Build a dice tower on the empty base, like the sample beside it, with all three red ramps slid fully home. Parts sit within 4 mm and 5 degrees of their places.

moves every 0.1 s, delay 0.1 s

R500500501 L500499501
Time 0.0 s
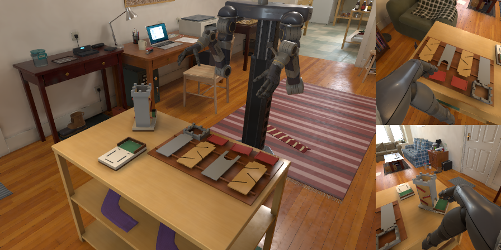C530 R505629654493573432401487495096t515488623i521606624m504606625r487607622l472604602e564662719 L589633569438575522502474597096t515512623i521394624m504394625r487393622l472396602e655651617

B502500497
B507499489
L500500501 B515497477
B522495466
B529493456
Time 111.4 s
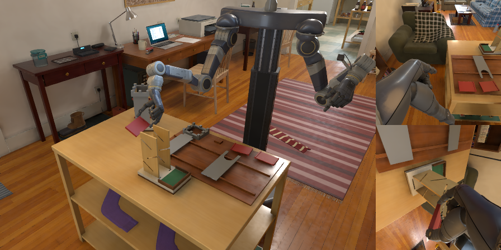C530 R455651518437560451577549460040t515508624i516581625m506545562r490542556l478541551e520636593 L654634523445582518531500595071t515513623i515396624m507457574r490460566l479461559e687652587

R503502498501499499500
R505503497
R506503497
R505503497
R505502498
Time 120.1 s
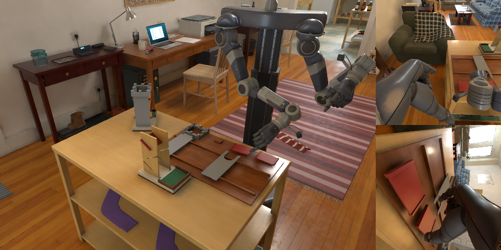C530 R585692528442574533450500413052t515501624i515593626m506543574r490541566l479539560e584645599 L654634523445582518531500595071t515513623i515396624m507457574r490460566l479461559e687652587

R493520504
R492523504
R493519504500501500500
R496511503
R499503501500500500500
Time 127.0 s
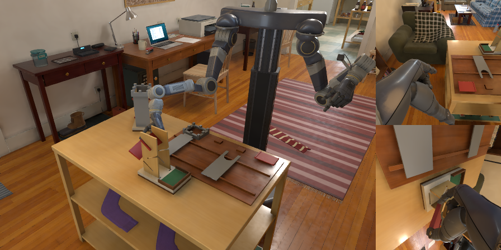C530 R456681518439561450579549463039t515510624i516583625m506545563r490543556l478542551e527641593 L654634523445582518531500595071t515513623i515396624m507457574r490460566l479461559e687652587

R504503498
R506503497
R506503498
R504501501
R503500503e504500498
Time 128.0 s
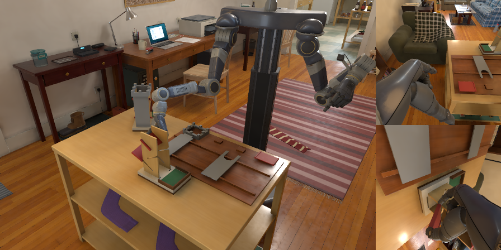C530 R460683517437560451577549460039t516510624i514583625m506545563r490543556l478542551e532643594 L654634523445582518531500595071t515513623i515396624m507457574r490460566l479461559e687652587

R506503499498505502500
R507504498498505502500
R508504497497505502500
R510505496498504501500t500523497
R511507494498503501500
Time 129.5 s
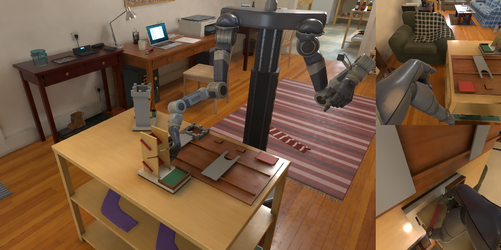C530 R474692508429555455571550450039t515510624i514583625m506545563r490543556l478542551e543648597 L654634523445582518531500595071t515513623i515396624m507457574r490460566l479461559e687652587

hold
hold
Rt500512499i500489499
Rt501500500i499500500
Rt500498500i499501500
Rt500498500i500503500
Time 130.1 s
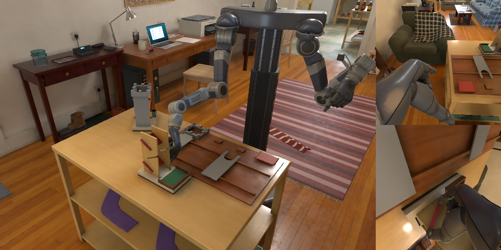C530 R474693508429555455571550450042t515508624i515585625m506545563r490543556l478542551e543648597 L654634523445582518531500595071t515513623i515396624m507457574r490460566l479461559e687652587

Rt500497500i500503500
Rt500494500i500506500m500499503r500499502l500499501
Rt500495500m500499507r500498506l501497503
Rt500497500m500498507r500498506l501498505
Rm500500506r500497504
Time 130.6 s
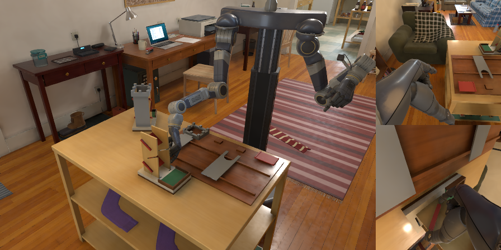C530 R474693508430555455571550450050t515502624i515591625m506544569r490541561l479539554e543648597 L654634523445582518531500595071t515513623i515396624m507457574r490460566l479461559e687652587

Rm500500505r500499504l500500502
R504496506r500501503l500500503
R510491514r500501503
R514488519
R513488519l500500502
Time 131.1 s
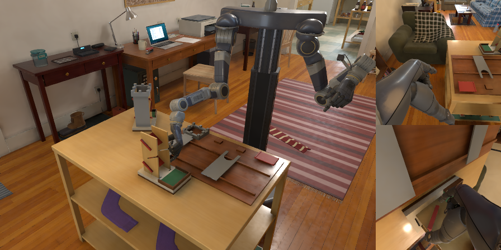C530 R477689512430555455571549450050t515502624i515591625m506544574r490540565l478539558e546652601 L654634523445582518532500595071t515513623i515396624m507457574r490460566l479461559e687652587

R509492513
R503497506
hold
hold
R500499501
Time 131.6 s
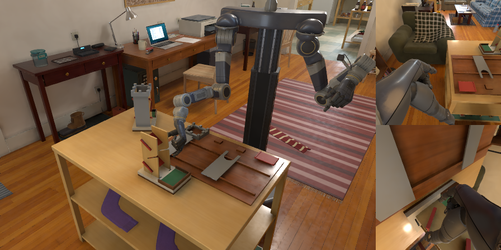C530 R480688516430555455571549450050t515502624i515591625m506544574r490540566l478539560e548654604 L654634523445582518531500595071t515513623i515396624m507457574r490460566l479461559e687652587

R499494505499502498500t500492500i500509500 L494501503498501497500t500492502i499508501
R498485513497506494500t500486498i501515498e504501500 L483504504496502492500t500488502i499511501
R496476519495510491500t500488498 L473506505494503488500t500492501i500503500
R495471523494512489500 L467508507492503485500t500496500i500499499
R494468525493513488500t500498500 L464509508491504484500t500497499i500501499
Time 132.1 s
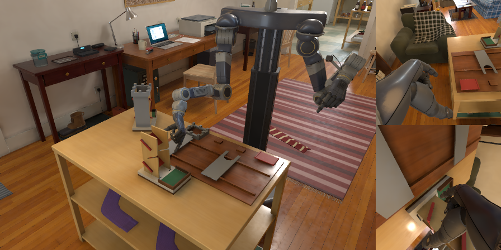C530 R478679523431561460569537438071t515488623i515605624m506544574r490540566l478539560e549654605 L644637525461591513535502594057t515502625i515404626m507457574r490460566l479461559e684654586

R494468526493513488500 L464509507490504483500t500497500i500504500
R495469526493513488500 L464511507490504483500t501489501i501512501m500500498r500500498l500500498e494501492
R496469525494513487500 L464513507491504484500t500499500i501500500m499500500r500500501l500501500
R497469525494513487500 L464515506491504484500m500500501r500500501l500500501
R497470526493513487500 L464518505491504483500i500495499
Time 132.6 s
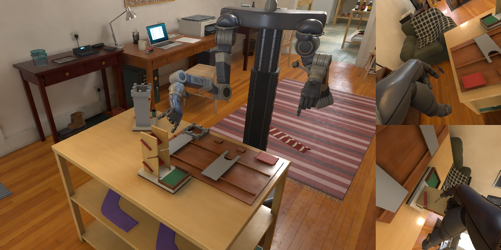C530 R476662537438572468557513419071t515488623i516606623m506544574r490540566l478539560e549654605 L625644527492600499544505590049t515497625i516409626m506457574r490460566l478461559e680655581

R498472526493512487500e498495491 L464521505490504483500t500502500
R498472526494511486500 L464524505490504484500
R500472525494511486500 L464527505490503484500
R501474526494511486500 L464530504490503484500e483497475
R502475526494511485500 L464532503491504484500e479496474
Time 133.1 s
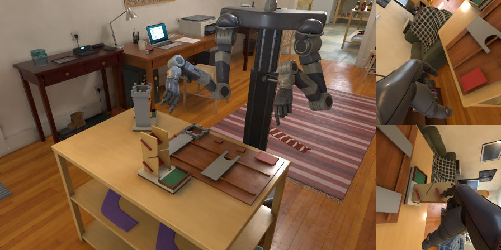C530 R476647551452582470538489408071t515488623i516606623m506544574r490540566l478539560e546651600 L606659529522596481552505585052t515499625i515407625m507457574r490460566l478461560e672654570

R503476526495511485500 L464534503491504483500
R504478525495510484500 L463536504491504483500
R506479525495509484500 L463537504491504484500
R507481525496509484500 L468537503491504486500
R508483524497509484500e482497503 L476538501493504489500
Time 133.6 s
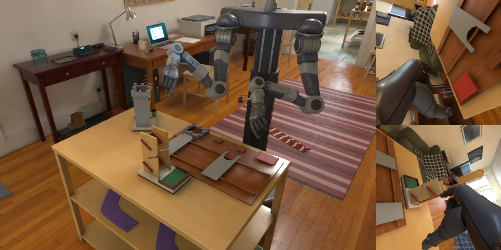C530 R479636564472591469514472405071t515488623i516606623m506544574r490540566l478539560e540646594 L588678529549579464559501581052t515499625i515407625m507457574r490460566l478461560e655653560

R509484523498508485500e473513533 L486536499496503493500
R510487523498508484500e469520553 L496532498498501497500
R513490522498508482500e474517555 L502525499
R514492521498507482500e480511549 L503512499500501500500
R515494520499507482500e485506544
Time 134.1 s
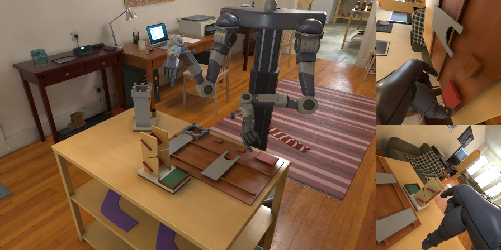C530 R486629576496595469490469406071t515488623i516606623m506544574r490540566l478539560e526653617 L585692528553574459561500579052t515499625i515407625m507457574r490460566l478461560e652653561

R515496518500508481500e489504539
R514498517501508481500e492502535
R513501516502507482500e496501531
R513503514503507482500e499501527
R512505512503507482500e501501524 L501500501
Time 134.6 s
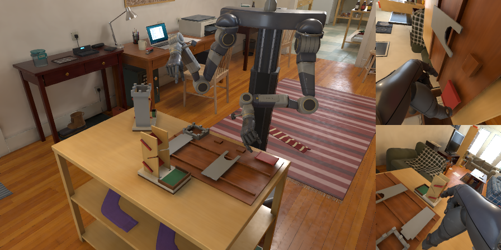C530 R494629585525592470468479408071t515488623i516606623m506544574r490540566l478539560e523654636 L585692528553574459561500579052t515499625i515407625m507457574r490460566l478461560e652653561

R512507511504507483500e503502522
R512508510504507483500e505501520
R511507509504506484500e505501517
R509506507503505487500e504501513
R506504505502503491500e503500509
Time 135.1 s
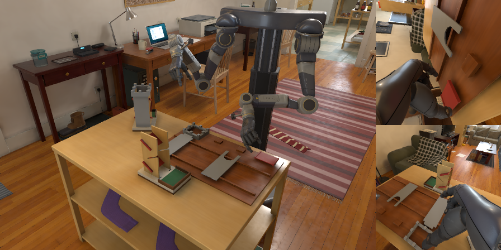C530 R500633590548583472453497412071t515488623i516606623m506544574r490540566l478539560e525655646 L585692528553574459561500579052t515499625i515407625m507457574r490460566l478461560e652653561

R503502502e501500504
Re500499501
hold
hold
R502499501
hold
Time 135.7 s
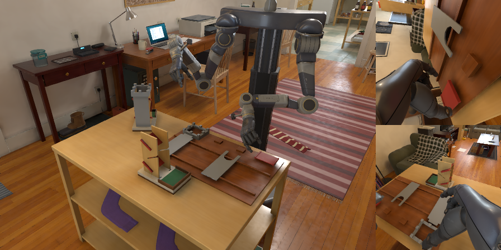C530 R501634590551582472452500412071t515488623i516606623m506544574r490540566l478539560e526655647 L585692528553574459561500579052t515499625i515407625m507457574r490460566l478461560e652653561

L502500500
hold
hold
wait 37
L501501500
L504510498
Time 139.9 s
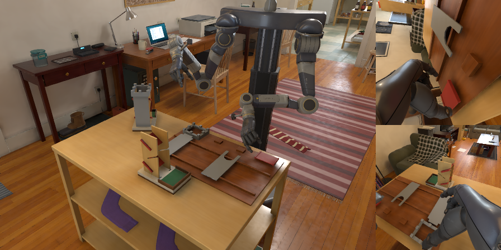C530 R501634590551582472452500412071t515488623i516606623m506544574r490540566l478539560e526655647 L585693528553574459561500579052t515499625i515407625m507457574r490460566l478461560e652653561

L506519497
L507521496500499501500
L507519496e505500501
L505511497e503499499
L502503499
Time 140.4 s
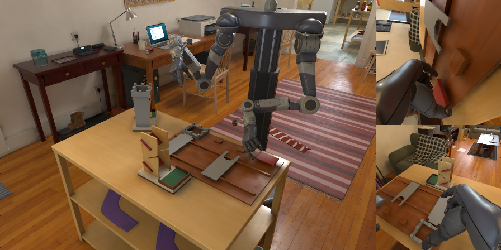C530 R501634590551582472452500412071t515488623i516606623m506544574r490540566l478539560e526655647 L588702525553574459561500580052t515499625i515407625m507457574r490460566l478461560e655654563

hold
Lt500497500i500505500
Lt500496500i500506500
Lt500496500i500506500
Lt500496500i500506500
Lt500496500i500506500
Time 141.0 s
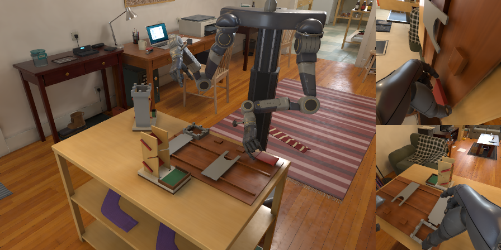C530 R501634590551582472452500412071t515488623i516606623m506544574r490540566l478539560e526655647 L587702525553574459561500579045t515495625i515414625m507457574r490460566l478461560e655654563

Li500506500
Lt500500499i500501500
Lt500492500i500508500m500500498r500500498l501500499
Lt501482499i501516498m500500497r500500497l501500497
Lt501477498i502521497m500500497
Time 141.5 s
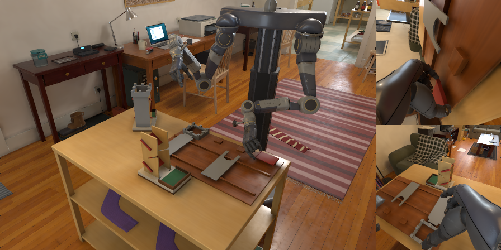C530 R501634590551582472452500412071t515488623i516606623m506544574r490540566l478539560e526655647 L587702526553574459561500579041t515493624i515418625m507457573r490460565l479461559e655654563

Li502521497m500500497r500500497l501500497
Lt501481496i502518496m500500497r500500497
Lt501487497i501513497m500500497r500500497l500500498
Lt499505502i498494503m500500505r500500504l500500504
Lt498507504i497491505
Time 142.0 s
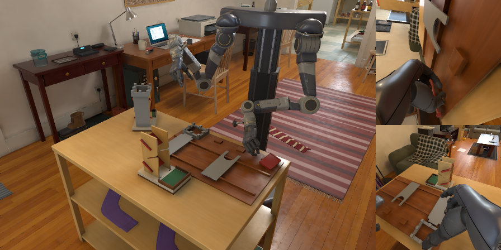C530 R501634590551582472452500412071t515488623i516606623m506544574r490540566l478539560e526655647 L587702525553574459561500579000t517464621i518447621m507457569r490460561l479461555e655654563

Lt499505503i498494503
Lt500497501i500502501l500500501
Lt500494500i500505500
Lt500494500
Lt500497500i501503500
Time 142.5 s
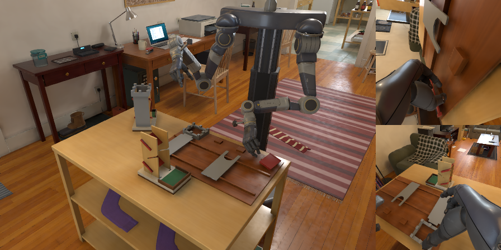C530 R501634590551582472452500412071t515488623i516606623m506544574r490540566l478539560e526655647 L587702525553574459561500579003t515467624i516441626m507457575r490460566l479461560e655654563

Lt500510500i499489500
Lt500520500i499480500
Lt500526500i499473500
Lt500524500i500475500
hold
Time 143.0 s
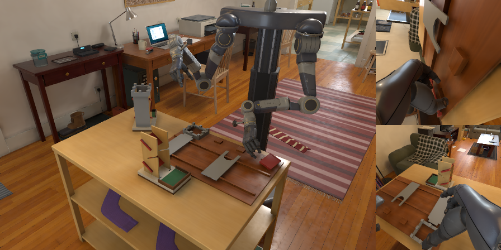C530 R501634590551582472452500412071t515488623i516606623m506544574r490540566l478539560e526655647 L587702525553574459561500579035t515488625i515418626m507457575r490460566l479461560e655654563

hold
hold
hold
L500493502
L497483504
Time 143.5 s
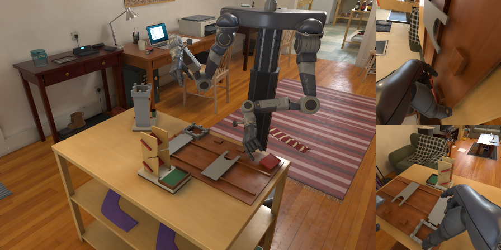C530 R501634590551582472452500412071t515488623i516606623m506544574r490540566l478539560e526655647 L587702526553574459561500580052t515499625i515407626m507457575r490460566l479461560e654654563

L495478505
L496478505500501500500
L498484504
L500492502
hold
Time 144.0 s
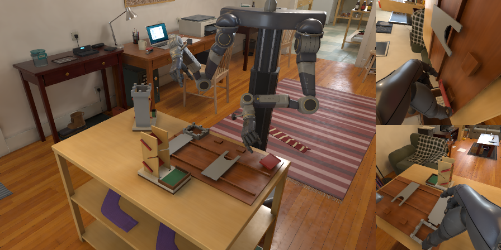C530 R501634590551582472452500412071t515488623i516606623m506544574r490540566l478539560e526655647 L585692528552575459561500579052t515499625i515407626m507457575r490460566l479461560e653653561

L501500500
hold
hold
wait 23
L502492498503502504500
L503484495505505508500
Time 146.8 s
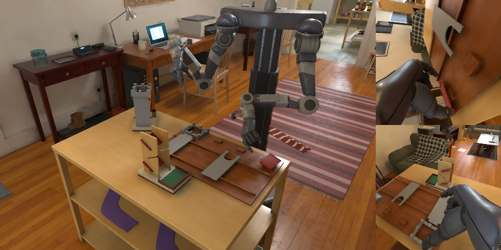C530 R501634590551582472452500412071t515488623i516606623m506544574r490540566l478539560e526655647 L585691527550576460562500578052t515499625i515407626m507457575r490460566l479461560e654653561

L503485493506507511500e525498501
L503490492507507512500
L503496492506506510500
L503501495504504508500
L502501498502502505500
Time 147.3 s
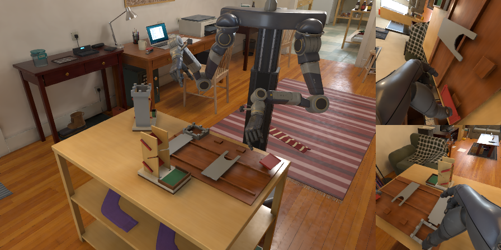C530 R501634590551582472452500412071t515488623i516606623m506544574r490540566l478539560e526655647 L586688523531588464570505571052t515499625i515407626m507457575r490460566l479461560e666653563

L501500500
hold
hold
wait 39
L502511499500501500500
L504522497
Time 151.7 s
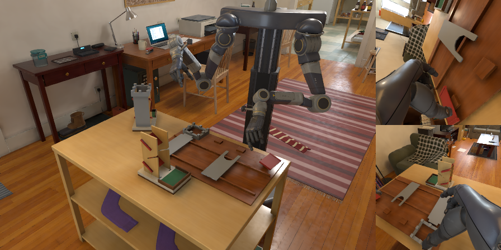C530 R501634590551582472452500412071t515488623i516606623m506544574r490540566l478539560e526655647 L585688523529589464571506571052t515499625i515407626m507457575r490460566l479461560e668653564

L505525497
L504521498
L502512499500501500500
hold
L501500500
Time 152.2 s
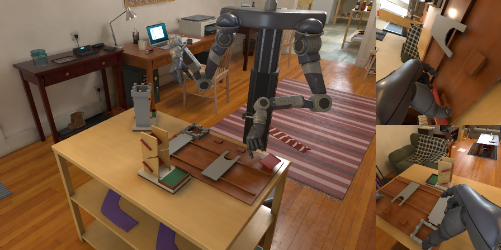C530 R501634590551582472452500412071t515488623i516606623m506544574r490540566l478539560e526655647 L587698522529589464572505570052t515499625i515407626m507457575r490460566l479461560e670653565

Lt500497500i500503500
Lt500496500
Lt500496500i500504500
Lt500496500i500504500
Lt500496500
Lt500496500i500504500
Lt500496500i500504500
Lt500497500i500504500
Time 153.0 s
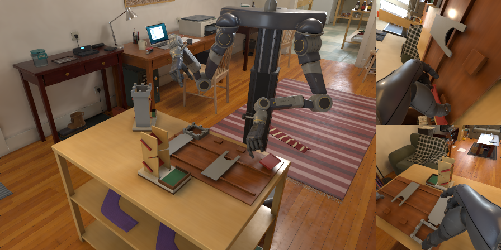C530 R501634590551582472452500412071t515488623i516606623m506544574r490540566l478539560e526655647 L587698522529589464572505570040t515491625i515415626m507457575r490460566l479461560e670653565

Lt500497500i500504500
Lt500497500i500504500
Lt500497500i500504500
Lt500497500i500505500
Lt500497500i500505500
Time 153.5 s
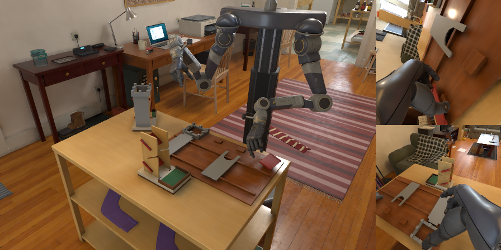C530 R501634590551582472452500412071t515488623i516606623m506544574r490540566l478539560e526655647 L587698522529589464572505570032t515487625i515422626m507457575r490460566l479461560e670653565

Lt500496500i500506500
Lt500496500i500506500
Lt500496500i500506500
Lt500496500i500506500
Lt500495500i500506500
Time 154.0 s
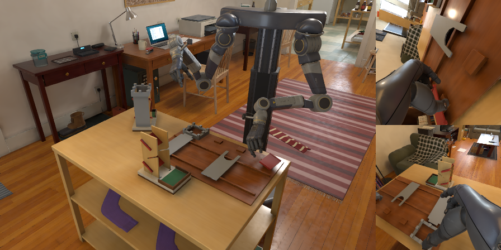C530 R501634590551582472452500412071t515488623i516606623m506544574r490540566l478539560e526655647 L587698522529589464572505570021t515480625i515432626m507457575r490460566l479461560e670653565

Lt500495500i500506500
Lt500495500i500506500
Lt500495500i500507500
Lt500495500i501507500
Lt500495500i501507500
